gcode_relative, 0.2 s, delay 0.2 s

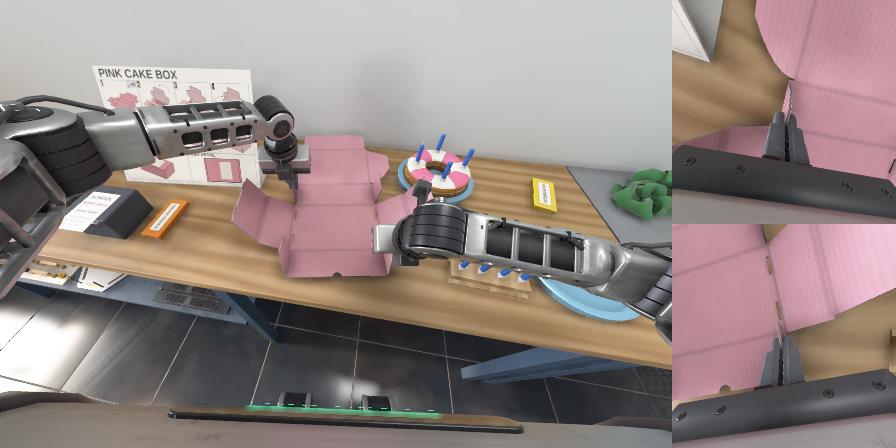R 388 -106 63, 47 6 -88, 5 -100 -4, 2. L 571 132 63, 23 0 -97, 5 -100 1, 2. Base. Head 2 52. Camera 114 3 478, 62 2 -79, 3 -100 0

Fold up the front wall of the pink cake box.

T1 G91 G1 X9.4 Y1.3 Z1.6 A-0.9 B7.9 C0.1 S0.5
T2 G91 G1 X-9.3 Y-2.4 Z1.0 A2.0 B-8.1 C0.2 S0.0
